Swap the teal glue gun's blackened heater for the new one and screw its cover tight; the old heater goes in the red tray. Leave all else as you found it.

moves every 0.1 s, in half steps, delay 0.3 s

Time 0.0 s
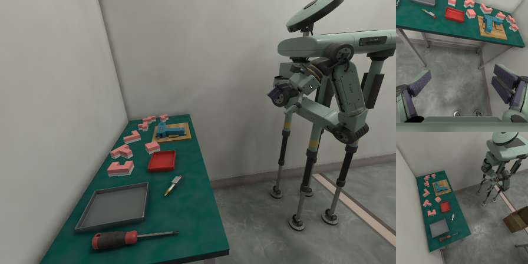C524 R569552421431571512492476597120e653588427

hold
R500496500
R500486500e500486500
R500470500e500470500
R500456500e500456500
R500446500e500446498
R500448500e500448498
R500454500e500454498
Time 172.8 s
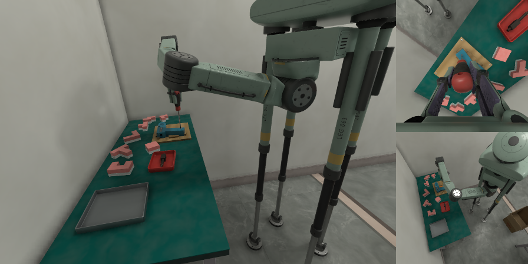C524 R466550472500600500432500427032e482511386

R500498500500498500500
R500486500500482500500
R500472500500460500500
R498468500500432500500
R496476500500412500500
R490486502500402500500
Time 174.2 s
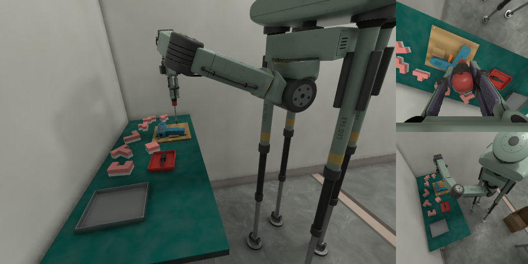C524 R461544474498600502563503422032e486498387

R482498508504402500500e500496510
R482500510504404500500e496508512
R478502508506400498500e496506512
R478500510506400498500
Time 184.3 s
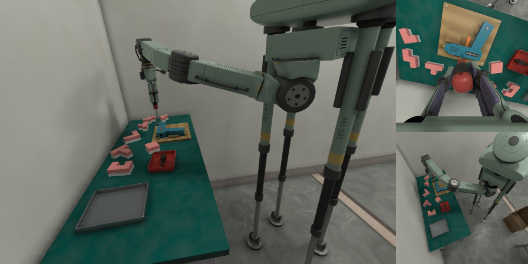C524 R434550485500600500516500401032e483510411

R500488500500524500500
R500488498500456500500
R500494498500404500500
R500500500498378500500
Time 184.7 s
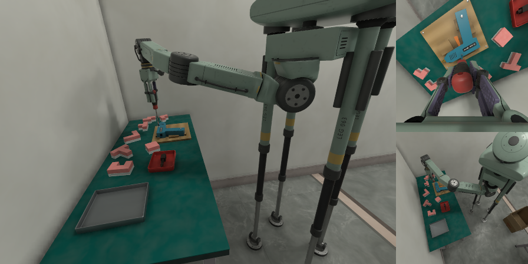C524 R434550485500600500461500408032e482511412

R502500500500378500500
R502498498500376500500
R502500496500372500500
R502500498500374500500
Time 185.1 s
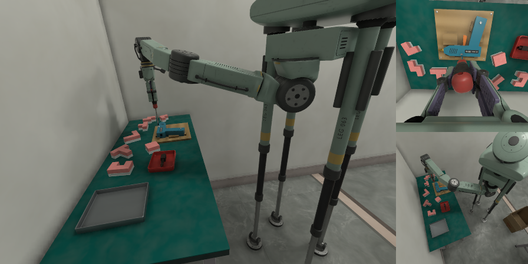C524 R434548485500600500525500403032e483509412

R502500500500376500500
R502498500500374500500
R502498500500372500500
R502500502500374500500
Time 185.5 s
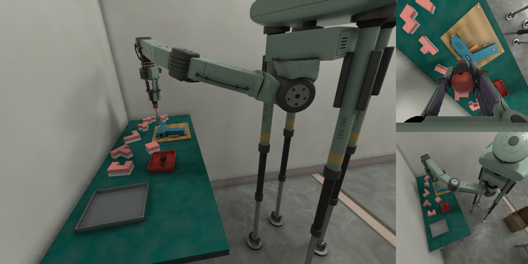C524 R434548484500600500591500459032e483508411

R502500502500376500500
R502500502500374500500
R502498502500374500500
R500500502500374500500
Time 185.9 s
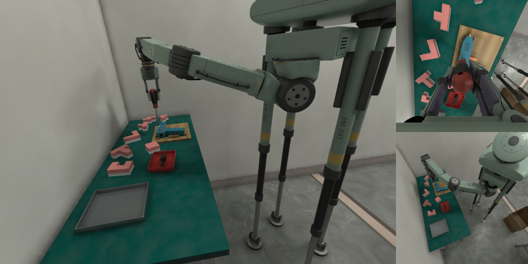C524 R435548485500600500589500546032e484506411

R500498502500374500500
R500500502500376500500
R500498502500372500500
R498500502500376500500
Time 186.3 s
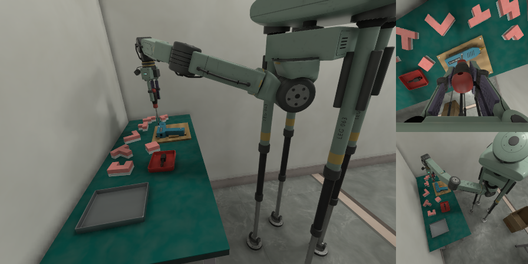C524 R435548485500600500509500600032e485503411

R498500502500374500500
R498500500500374500500
R498498500500382500500
R498498500500426500500
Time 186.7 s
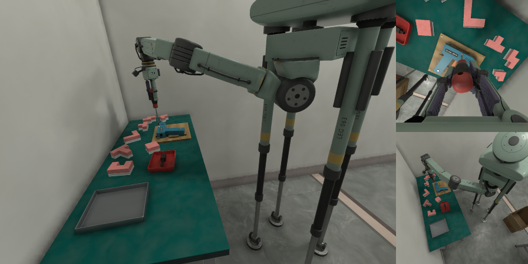C524 R435548485500600500436500577032e485502412

R500500502500468500500
R500500500
hold
hold
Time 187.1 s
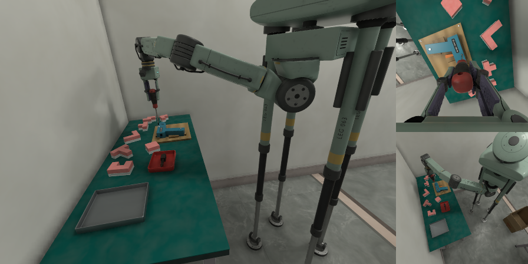C524 R434548485500600500402500519032e486500412

R500506498
R500514498500508500500
R500512498500550500500
R502506500500596500500
R502504500500618500500
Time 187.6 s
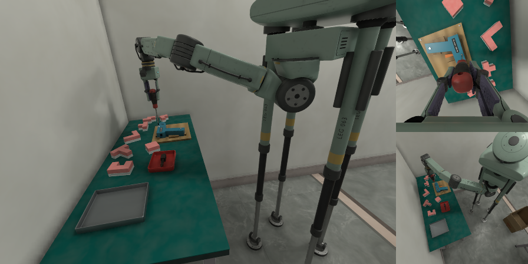C524 R435549485500600500402500519032e486500412

R502504498500622500500
R502504498500626498500
R502504498500628498500
R500504498498626500500
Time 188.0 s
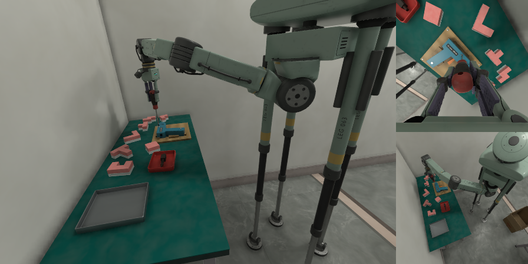C524 R435550485499600500427500568032e485502411

R500504496500626500500
R500504496500624500500
R500504496498628500500
R498504498498628500500
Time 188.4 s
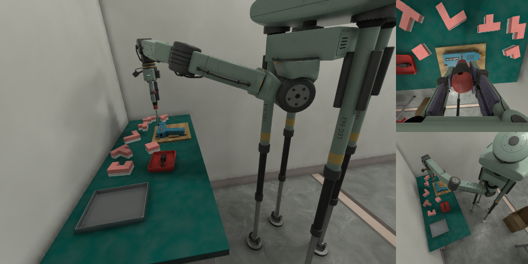C524 R435550485500600500508500600032e484504410

R498504498498626500500
R498504498498624500500
R498504498498626500500
R498504498498626500500
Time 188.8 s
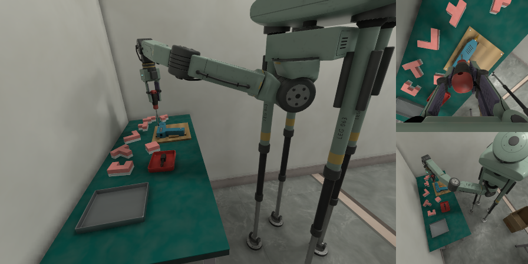C524 R435550485500600501583500556032e483506410

R498504498498624500500
R498504500498624500500
R498504500498628500500
R498504500498628500500
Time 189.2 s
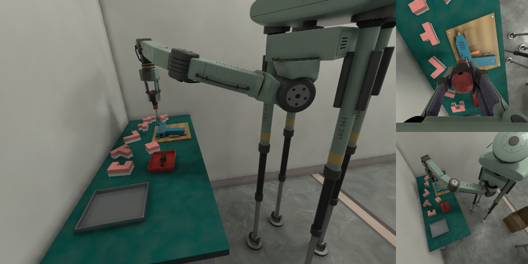C524 R435550484500600501595500470032e483508410

R498504500498628500500
R498504500498624500500
R498502502498618500500
R500496500498574500500
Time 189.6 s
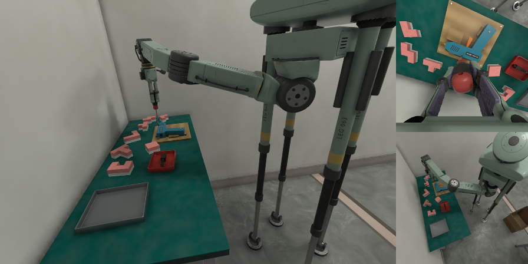C524 R434550484500600501526501403032e482510411

R500488500498522500500
R500488498500456500500
R500494498500406500500
R500500498500380500500
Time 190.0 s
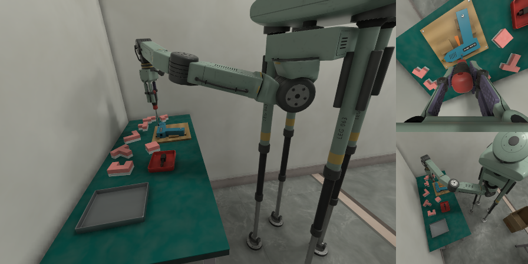C524 R434550485500600500461500408032e482510412

R502498500500374500500
R502498500500374500500
R502500498500374500500
R502500498500376500500
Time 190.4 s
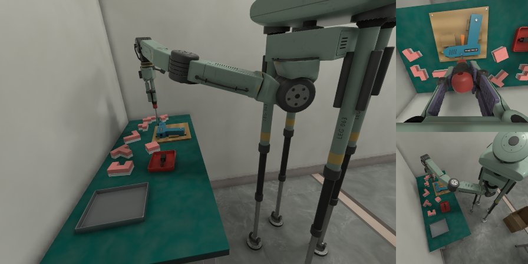C524 R434549484500600500514500401032e483509411

R504500500502374500500
R502498500500374500500
R502500500500372500500
R502498502500376500500
